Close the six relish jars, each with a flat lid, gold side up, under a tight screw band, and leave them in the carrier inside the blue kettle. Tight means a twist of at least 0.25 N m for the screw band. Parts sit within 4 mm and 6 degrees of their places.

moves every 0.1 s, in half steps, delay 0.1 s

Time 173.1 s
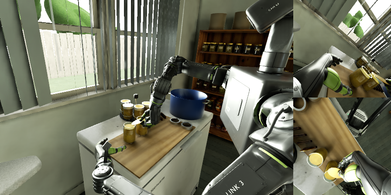C520 R498595427427559534553581474000t516541624i524554625m507554625r490543556l478542551e546531479 L467615402543521588590500456091t515506624i521400626m504400625r487400622l472400605e529594306

R452504522495500496500
R467510515497500498500e495504494
R483510507t503511496i498493497m499496498
R493506503
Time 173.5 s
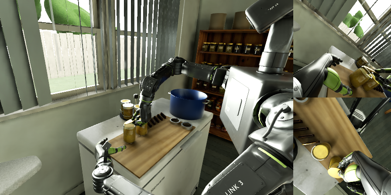C520 R488598431429563533555578470000t516541624i524554625m507554625r490543556l478542551e546532479 L467615402543521588590500456091t515506624i521400626m504400625r487400622l472400605e529594306

hold
Rt502509497i498495498m500497499
Rt501503499i499498499m500499499
Rt500499500i500501500m500501500
